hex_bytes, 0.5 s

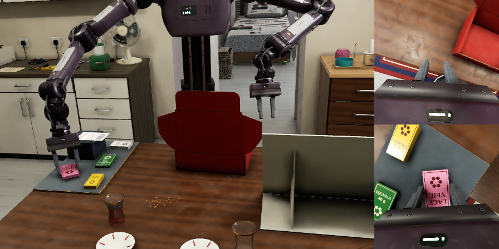R -457 628 1272, 14 94 -31, -91 0 -42, 57. L 274 513 1410, 1 90 -44, -100 0 -2, 34. Base. Camera 658, -2 35 93, 100 5 0

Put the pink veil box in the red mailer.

9C855363D7B080A8CF803800800800800800800B05800800800
